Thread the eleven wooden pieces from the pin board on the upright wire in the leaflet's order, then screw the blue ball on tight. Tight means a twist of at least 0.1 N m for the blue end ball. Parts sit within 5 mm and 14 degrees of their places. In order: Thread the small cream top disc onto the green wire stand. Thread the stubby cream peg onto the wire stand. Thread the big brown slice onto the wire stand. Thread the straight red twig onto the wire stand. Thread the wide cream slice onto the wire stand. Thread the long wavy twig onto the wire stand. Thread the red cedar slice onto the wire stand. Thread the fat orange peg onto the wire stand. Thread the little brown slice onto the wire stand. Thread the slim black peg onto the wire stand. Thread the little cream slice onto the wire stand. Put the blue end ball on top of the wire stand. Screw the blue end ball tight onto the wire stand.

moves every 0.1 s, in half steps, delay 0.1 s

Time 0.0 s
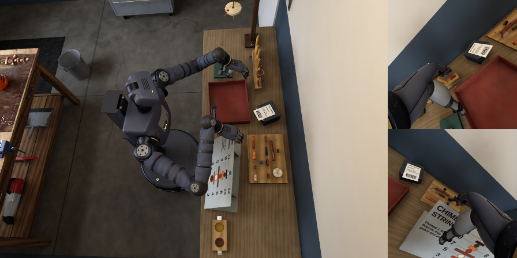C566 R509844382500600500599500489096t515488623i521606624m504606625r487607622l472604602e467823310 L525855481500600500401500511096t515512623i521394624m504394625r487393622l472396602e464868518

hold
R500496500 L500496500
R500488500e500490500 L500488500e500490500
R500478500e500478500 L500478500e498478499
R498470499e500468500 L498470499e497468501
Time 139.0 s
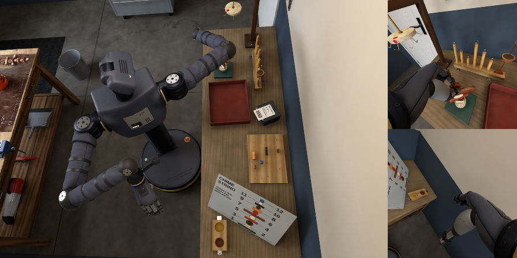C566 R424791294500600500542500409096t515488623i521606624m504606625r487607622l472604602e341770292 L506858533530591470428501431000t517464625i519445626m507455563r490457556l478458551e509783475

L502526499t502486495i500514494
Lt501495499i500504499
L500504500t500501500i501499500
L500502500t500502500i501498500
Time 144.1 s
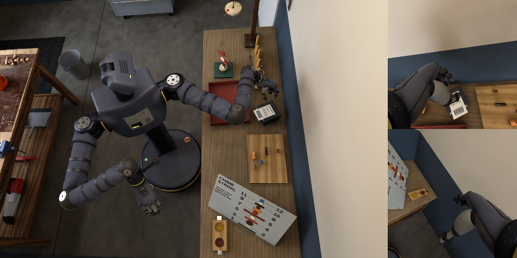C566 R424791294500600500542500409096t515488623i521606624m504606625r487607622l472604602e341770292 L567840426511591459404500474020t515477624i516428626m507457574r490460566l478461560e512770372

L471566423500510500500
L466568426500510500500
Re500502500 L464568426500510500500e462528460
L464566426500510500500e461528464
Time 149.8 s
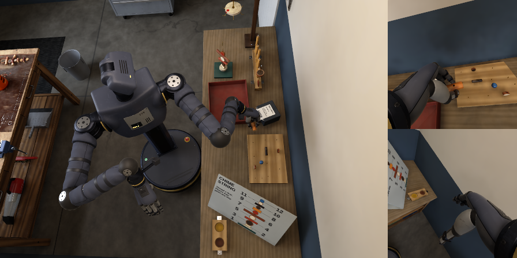C566 R424791294500600500542500409096t515488623i521606624m504606625r487607622l472604602e341770292 L544864408511591459403500474007t515469624i516438625m507455563r490457556l478458551e500783360

L483450590498486500500e549498546
L480456594500486500500e553496554
L477460595500486500500
L473464594500486500500
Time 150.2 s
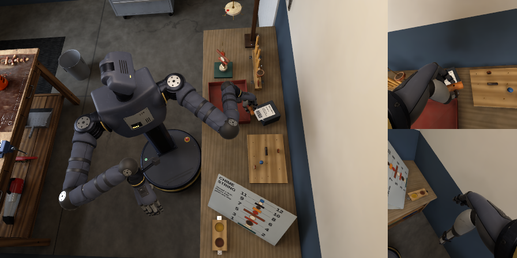C566 R424791294500600500542500409096t515488623i521606624m504606625r487607622l472604602e341770292 L541853429515591461407500464007t515469624i516438625m507455563r490457556l478458551e511783371

L469466595500486500500
L469468595500486500500
L469468595500486500500
L469468595500486500500e539504598
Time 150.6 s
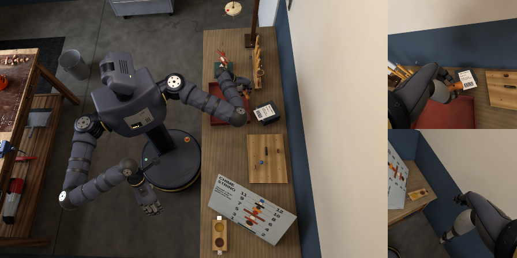C566 R424791294500600500542500409096t515488623i521606624m504606625r487607622l472604602e341770292 L534846450520591463411500454007t515469624i516438625m507455563r490457556l478458551e521787389

L469468595498486500500e534504599
L469468595500486500500e526504597
L469468595500486500500
L469468595500486500500
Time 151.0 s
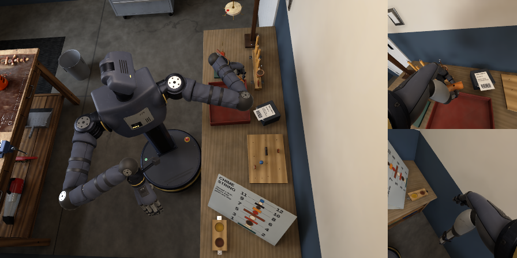C566 R424791294500600500542500409096t515488623i521606624m504606625r487607622l472604602e341770292 L528839472524590465417500444007t515469624i516438625m507455563r490457556l478458551e527788411

L467468595500486500500
L467468595500486500500
L467470595500486500500
L468474593502486500500
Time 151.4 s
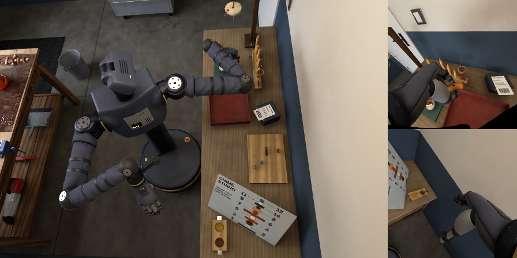C566 R424791294500600500542500409096t515488623i521606624m504606625r487607622l472604602e341770292 L521831493527590467423500436007t515469624i516438625m507455563r490457556l478458551e527785433

L469482589502490500500
L470488583
L471496579500498500500
L469500579
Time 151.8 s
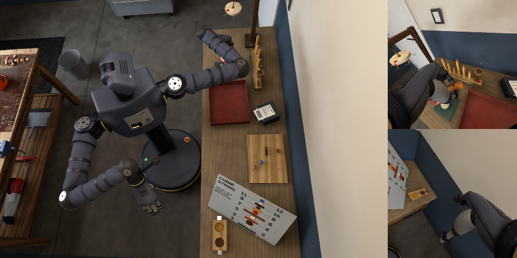C566 R424791294500600500542500409096t515488623i521606624m504606625r487607622l472604602e341770292 L514828513529590469427500431007t515469624i516438625m507455563r490457556l478458551e523780452

L469502577t503483495i502515495
L470502573
L476502556
L485500538
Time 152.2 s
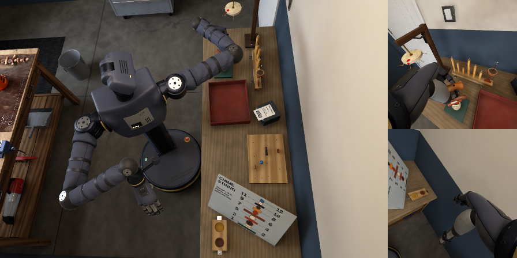C566 R424791294500600500542500409096t515488623i521606624m504606625r487607622l472604602e341770292 L507828530529590469427500431007t517468624i515438625m507455563r490457556l478458551e515775467

L493500519
hold
hold
Lt500484495
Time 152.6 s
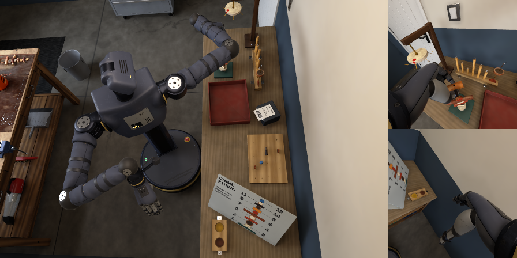C566 R424791294500600500542500409096t515488623i521606624m504606625r487607622l472604602e341770292 L506829533529590469427500431007t517468624i515438625m507455563r490457556l478458551e514775469

hold
L498506500
L499510498
L500512498
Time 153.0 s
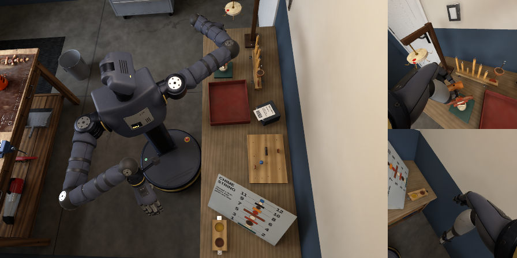C566 R424791294500600500542500409096t515488623i521606624m504606625r487607622l472604602e341770292 L506830533529591469427500431007t516468624i515438625m507455563r490457556l478458551e514775469

L500512498
L500512500
L500510500
L500506500
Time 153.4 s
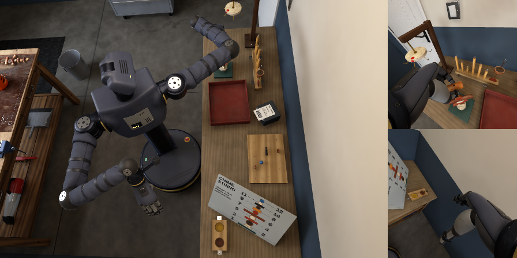C566 R424791294500600500542500409096t515488623i521606624m504606625r487607622l472604602e341770292 L506832533529590469428500431007t516468624i515438625m507455563r490457556l478458551e514775469

hold
hold
hold
L500510500
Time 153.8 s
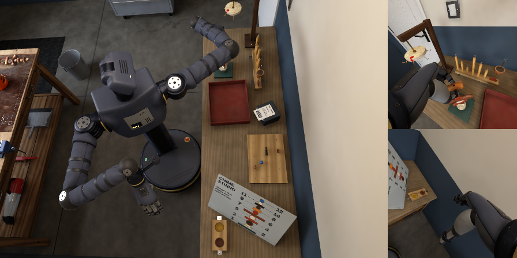C566 R424791294500600500542500409096t515488623i521606624m504606625r487607622l472604602e341770292 L506833533529590469428500431007t516468624i515438625m507455563r490457556l478458551e514775469

L500520500
L500530500
L500540500
L500552500
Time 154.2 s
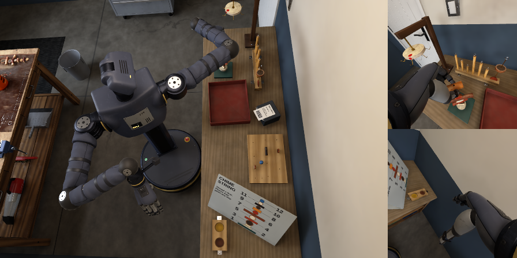C566 R424791294500600500542500409096t515488623i521606624m504606625r487607622l472604602e341770292 L506838533529590469427500431007t516468624i515438625m507455563r490457556l478458551e513776471

L500560500e490502516
L500556500e490502516
L500546500e490502514
L500534500
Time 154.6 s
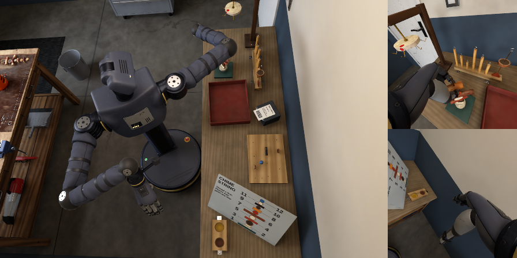C566 R424791294500600500542500409096t515488623i521606624m504606625r487607622l472604602e341770292 L506850533529590469427500431007t516468624i515438625m507455563r490457556l478458551e510777474

L500524500t500487496i502512496
L500512500t500496499i501504499
Lt500501500i500499500
L500500500t500502500i499498500
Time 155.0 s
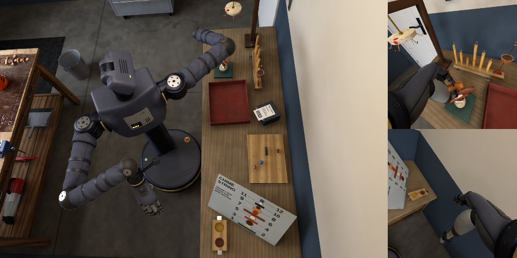C566 R424791294500600500542500409096t515488623i521606624m504606625r487607622l472604602e341770292 L506854533529590469428500431008t516469624i516437625m507455563r490457556l478458551e509777475

Lt500503500i499497500
Lt500504500i500496500
Lt500506500i500495500m500501505r500502504l500501504
Lt500504500m500501506l500501503
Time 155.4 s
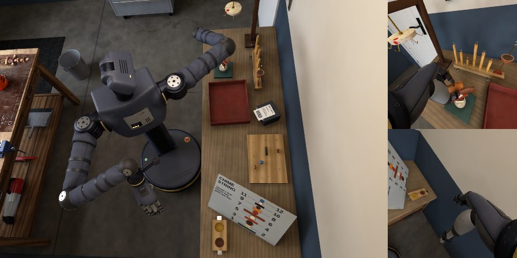C566 R424791294500600500542500409096t515488623i521606624m504606625r487607622l472604602e341770292 L506855533529591469428500431016t516474624i515432625m507456564r490457557l478459552e509777475

Lm499500506r500502506l501502506
Li500499500m499500506l500500503
Lm500500502r500500504l500500503
Lm500500502r500500502
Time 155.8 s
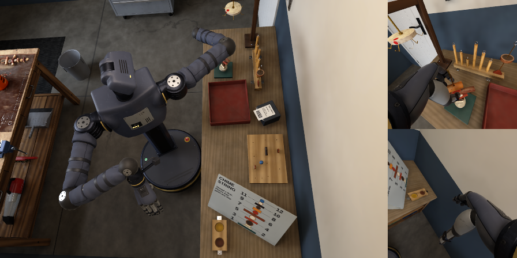C566 R424791294500600500542500409096t515488623i521606624m504606625r487607622l472604602e341770292 L506854533529591469428500431019t515476624i515429626m506456571r490459563l478460557e509777475

Lm500500502r500500502
Lr500500502l501500501
Lm500500502
L498498501r500501501
L490486508l500501501
L481474520
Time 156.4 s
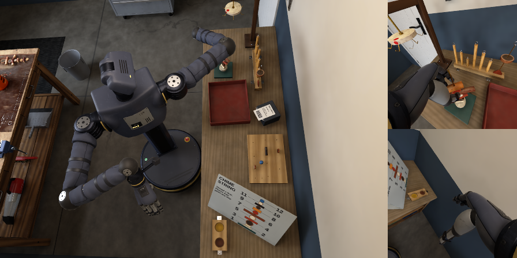C566 R424791294500600500542500409096t515488623i521606624m504606625r487607622l472604602e341770292 L505853534529590469428500431018t515476624i515429626m506457574r490460566l479460559e509777475

L462476538
L444482553t500496500i500505500
L428486545t500496499i501505499
L419484522t500497500i500503500
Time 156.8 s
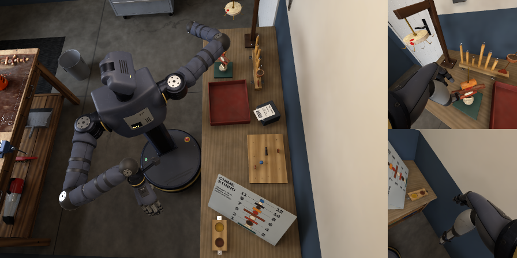C566 R424791294500600500542500409096t515488623i521606624m504606625r487607622l472604602e341770292 L494849543529591469428500431014t516474624i515433625m506457574r490460566l479461559e500776484

L421484477t500496499i500505499
L431486436t500491498i501510498m500500497r500500498l500499498e498490500
L462490411500504500500t500499500i500502500m499500500r499500500l501500500
L494498404500508500500t500495499i500505499m500500499r500499499l500500499
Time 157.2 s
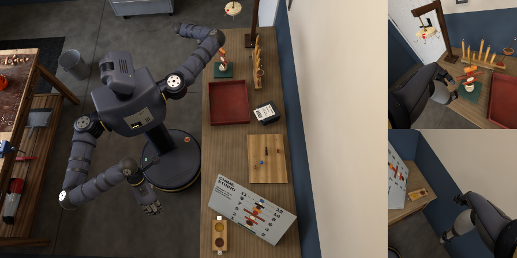C566 R423791294500600500542500409096t515488623i521606624m504606625r487607622l472604602e341770292 L479846532529591469427500432004t516467623i516440624m506457572r490460565l479461558e499774485

L531508411500510500500t500505501i499494501m500500502r500500501l500500501
L561516418498512501500r500500501l500500501
L572518421498512501500t499505501
L572516421498512500500
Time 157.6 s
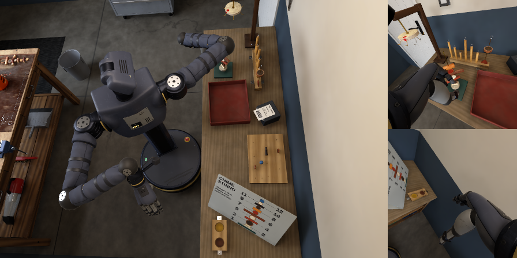C566 R424791294500600500542500409096t515488623i521606624m504606625r487607622l472604602e341770292 L490849513526591467422500438011t515472624i515435625m506457574r490460566l479461560e512777472

L573512419500512500500
L571510418500512500500
L568508420498512500500
L568506420498512500500e537514398
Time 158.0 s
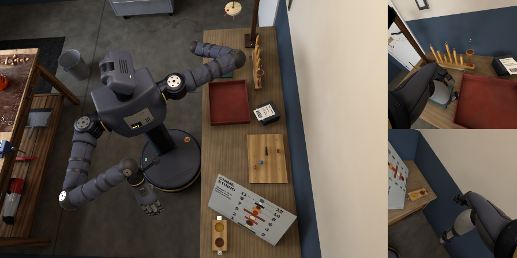C566 R424791294500600500542500409096t515488623i521606624m504606625r487607622l472604602e341770292 L506851495523591465417500445012t515473624i515435625m506457574r490460566l479461560e523779451

L569502418500512500500
L567500417500512500500
L567500417499512498500
L566500419500510498500
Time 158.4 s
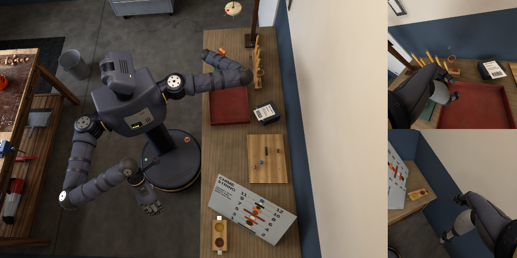C566 R424791294500600500542500409096t515488623i521606624m504606625r487607622l472604602e341770292 L521851476520591463412500453012t515473624i515435625m506457574r490460566l479461560e528781426

L567500417500510500500
L565500417500512500500
L567500417500512500500
L567500417498512500500
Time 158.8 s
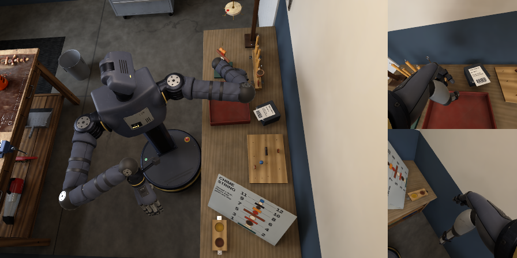C566 R424791294500600500542500409096t515488623i521606624m504606625r487607622l472604602e341770292 L536851458516591461408500461012t515473624i515435625m506457574r490460566l479461560e526777403

L567500417500512498500
L566500419500510498500
L565502417500510500500e470474435
L563506416500512500500
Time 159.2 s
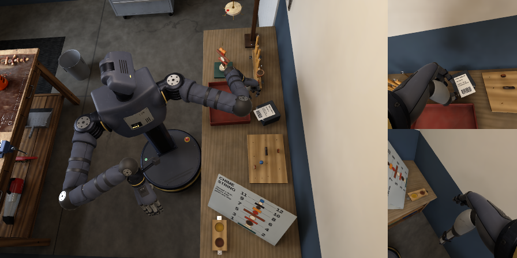C566 R424791294500600500542500409096t515488623i521606624m504606625r487607622l472604602e341770292 L550852439513591460405500469012t515473624i515435625m506457574r490460566l479461560e520772386

L561516416500512500500
L557526415500512500500
L553534416500512500500e478502464
L548542417500512498500e482512473
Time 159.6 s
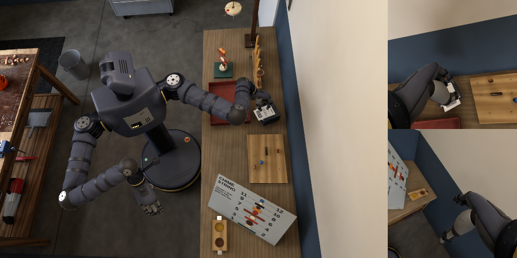C566 R424791294500600500542500409096t515488623i521606624m504606625r487607622l472604602e341770292 L563857420509591458402499478012t515473624i515435625m506457574r490460566l479461560e514772376

L542550418500512498500e483524475
L537556420500512500500e487530476
L535560422500510500500e486536482
L535564422500510500500e489540487
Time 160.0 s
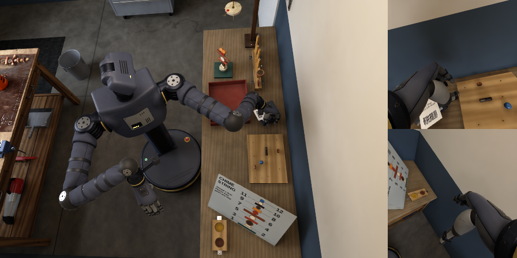C566 R424791294500600500542500409096t515488623i521606624m504606625r487607622l472604602e341770292 L572870402505590458401500487012t515473624i515434625m506457574r490460566l479461560e511778371

L535564424500510498500
L534560426500510498500e476568482
L527558439502510499500e468582480
L517554453502508500500e468580488
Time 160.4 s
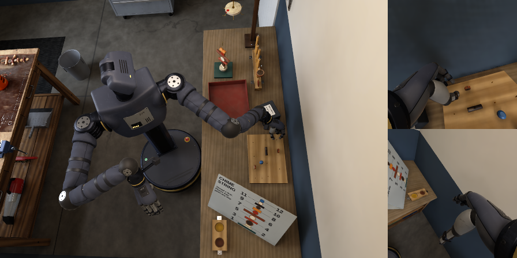C566 R424791294500600500542500409096t515488623i521606624m504606625r487607622l472604602e341770292 L579884386502591458400500496012t515473624i515434625m506457574r490460566l479461560e507792368

L511540472e476562496
L505528489e485542501
L502518499e489528502
L500510500e490522500
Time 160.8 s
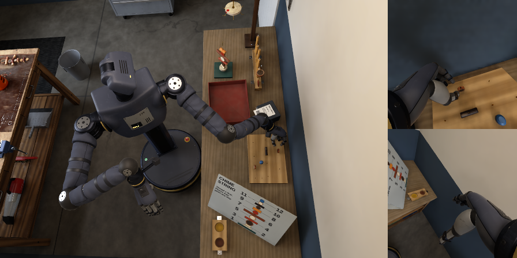C566 R424791294500600500542500409096t515488623i521606624m504606625r487607622l472604602e341770292 L580891382501591458400499497012t515473624i515434625m506457574r490460566l479461560e503802368

L500504500
hold
hold
L500500500
L500502498
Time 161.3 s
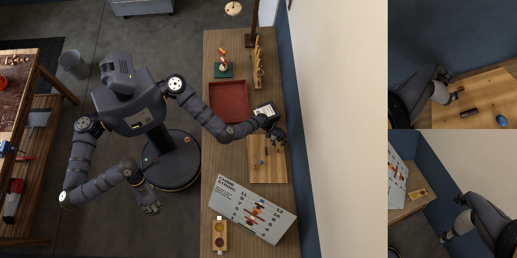C566 R424791294500600500542500409096t515488623i521606624m504606625r487607622l472604602e341770292 L580891382501591458400500497012t515473624i515434625m506457574r490460566l479461560e502804368

L502516490e491520502
L506532483e484540506
L507540479e487542511
L506542483499500498500e488542516
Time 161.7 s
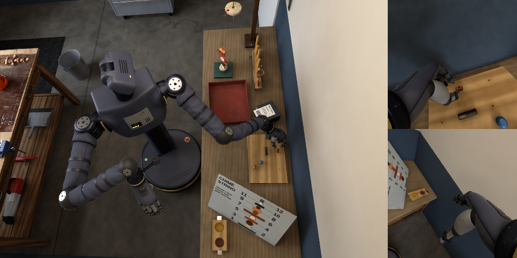C566 R424791294500600500542500409096t515488623i521606624m504606625r487607622l472604602e341770292 L581896379501591458400500497012t515473624i515434625m506457574r490460566l479461560e500810369

L504538491e486544517
L500530498e490532514
L500516500500500500500e496514507
hold
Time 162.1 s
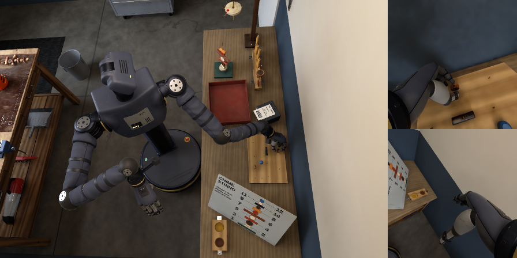C566 R424791294500600500542500409096t515488623i521606624m504606625r487607622l472604602e341770292 L582904377501591458400500497012t515473624i515434625m506457574r490460566l479461560e498817372

hold
Lt500496500i500503500
Lt500495500i500504500
hold
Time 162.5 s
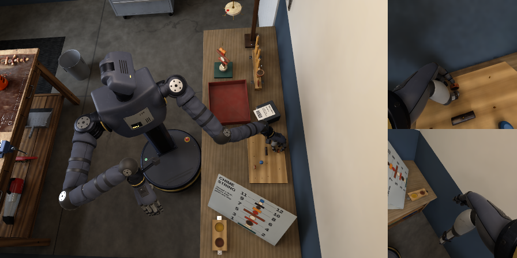C566 R424791294500600500542500409096t515488623i521606624m504606625r487607622l472604602e341770292 L582904377502591458400500497008t515470624i515437625m506457574r490460566l479461560e498817372

Lt500496500i500504500
Lt500497500i500504500
Lt500497500i500504500
Lt500497500i500504500
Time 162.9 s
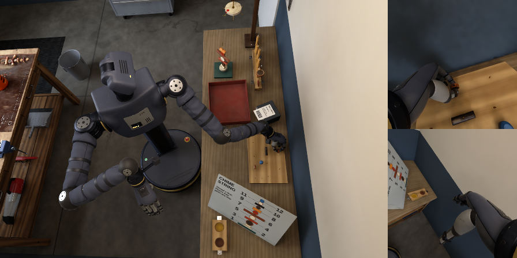C566 R424791294500600500542500409096t515488623i521606624m504606625r487607622l472604602e341770292 L582904377502591458400500497002t515466624i516441625m506457574r490460566l479461560e498817372

Lt500496500i500504500
Lt500498499i500502499
Lt501492497i502508497m500500498r500500498l500500498
Lt502486495i503514494m500500497r500500497
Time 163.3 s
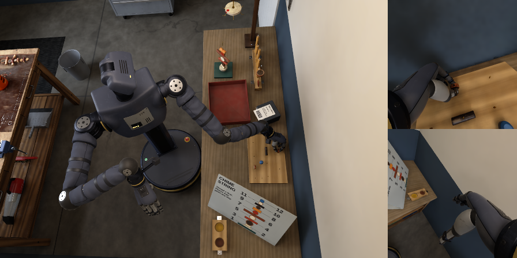C566 R424791294500600500542500409096t515488623i521606624m504606625r487607622l472604602e341770292 L582904377502591458400500497000t515464624i516443625m506456574r490460566l479461559e498817372

Lt502484495i503516494m500500497r500500497l501500497
Lt502485495m500500497r500500497
Lm500500497r500500497l501499498
Lm500500497r500500497l501499498
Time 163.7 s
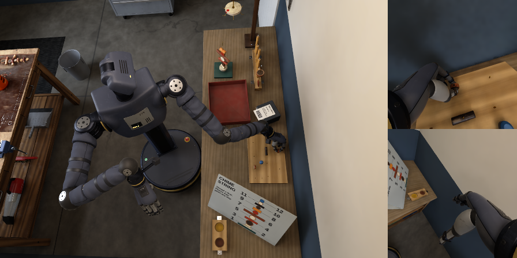C566 R424791294500600500542500409096t515488623i521606624m504606625r487607622l472604602e341770292 L582904377502591458400500497000t515463624i517444625m506456570r490460562l479460556e498817372

Lm500500497r500500497l500500498
Lm500500497l500500498
Lm500500497r500499497l500500498
hold
L500498500t502485494m500499497l500499498
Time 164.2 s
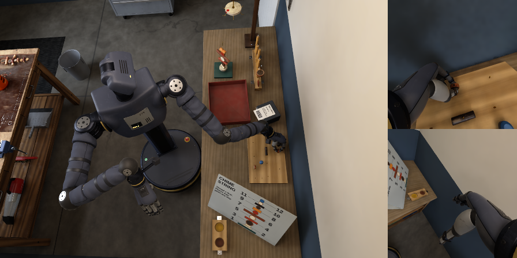C566 R424791294500600500542500409096t515488623i521606624m504606625r487607622l472604602e341770292 L582904377502591458400500497000t515464624i517444625m506456565r490460558l479460553e498817372

L500488500
L500474500r499499499
L497454503
L495436513
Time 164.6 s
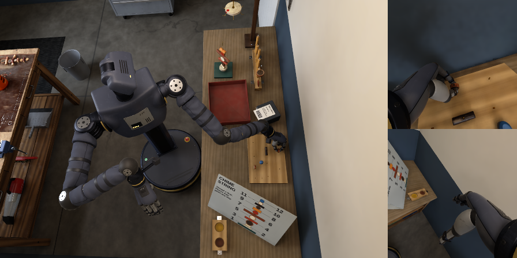C566 R424791294500600500542500409096t515488623i521606624m504606625r487607622l472604602e341770292 L582900377502591458400500497000t515463623i517444625m506455563r490459557l478459551e498814369

L489428538500494500500t503485495r500498499l500499500e504458476
L483428564500488500500e507456481
L480432577500486502500e509462488
L478434583500486502500e513470497
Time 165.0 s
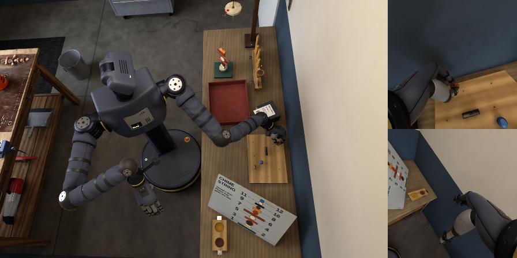C566 R424791294500600500542500409096t515488623i521606624m504606625r487607622l472604602e341770292 L579884388504591458400501491000t516463624i517444625m506455563r490457556l478458551e498805365

L478436585500486500500e518474504
L478438585500486500500e520476509
L476440585500486502500e525476514
L476440585500486502500e527474517
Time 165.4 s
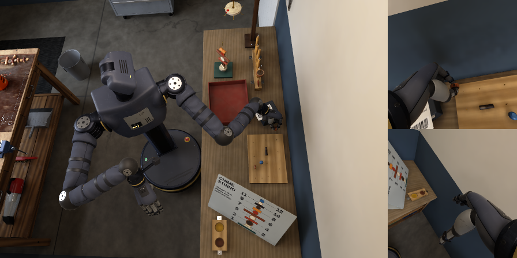C566 R424791294500600500542500409096t515488623i521606624m504606625r487607622l472604602e341770292 L575870407509591459402501480000t516463624i517444625m506455563r490457556l478458551e502799366

L471444588500486500500e527482523
L467446589500488500500e528486527
L463452588500488500500e529492532
L458456589500486500500e532490536
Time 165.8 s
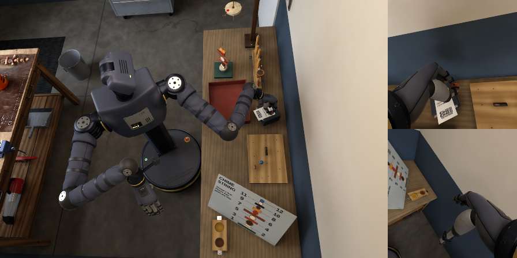C566 R424791294500600500542500409096t515488623i521606624m504606625r487607622l472604602e341770292 L568857426513591460405501470000t516463624i517444625m506455563r490457556l478458551e509796372

L454462590500486502500
L452466589500486502500
L450468589500486500500
L448468590500486500500
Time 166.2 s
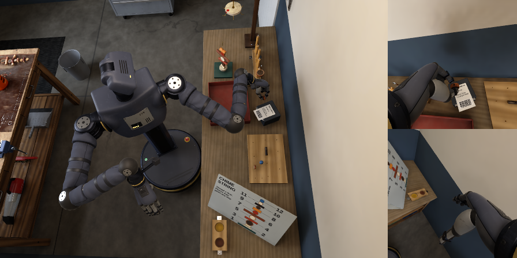C566 R424791294500600500542500409096t515488623i521606624m504606625r487607622l472604602e341770292 L558849446517591462409500459000t516463624i517444625m506455563r490457556l478458551e516796382

L448468590500486500500
L448470588498486500500
L448470588498486500500t504485495e531494579
L448468588500486500500e527490587
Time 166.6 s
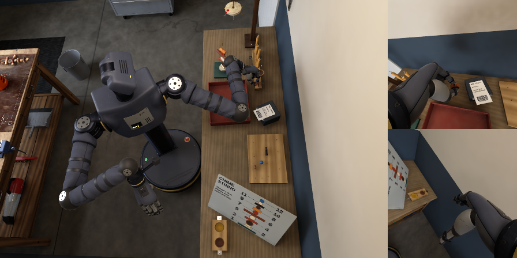C566 R424791294500600500542500409096t515488623i521606624m504606625r487607622l472604602e341770292 L546842466522590463414500449000t516463624i517444625m506455563r490457556l478458551e523796399

L448468590500488502500
L448468588500488502500
L448468588500486500500
L448470588500486500500
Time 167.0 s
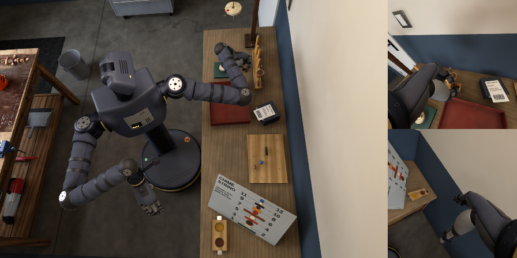C566 R424791294500600500542500409096t515488623i521606624m504606625r487607622l472604602e341770292 L535835486525590466420500441000t517463624i517444625m506455563r490457556l478458551e527793420

L448472590502486500500
L446474588502486500500
L448480582500490500500
L450486579500494500500
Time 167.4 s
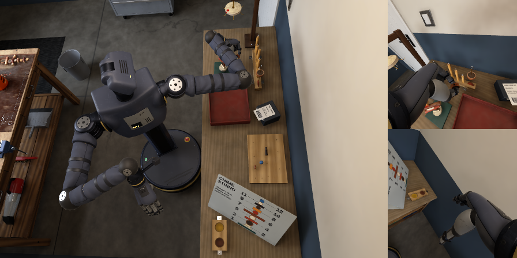C566 R424791294500600500542500409096t515488623i521606624m504606625r487607622l472604602e341770292 L524829506529590469426500433000t517463624i517444625m506455563r490457556l478458551e526786441

L453494575
L452500573
L452502571
L455502567
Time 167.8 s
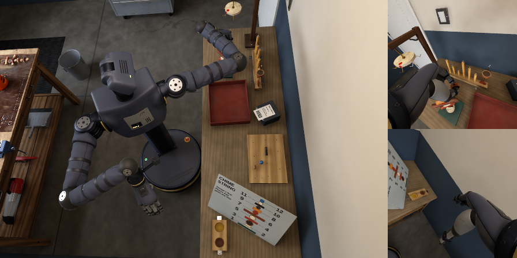C566 R424791294500600500542500409096t515488623i521606624m504606625r487607622l472604602e341770292 L513828523529590469427500431000t517463624i517444625m506455563r490457556l478458551e519777460

L463502551
L475502535
L490500518t501485495
hold
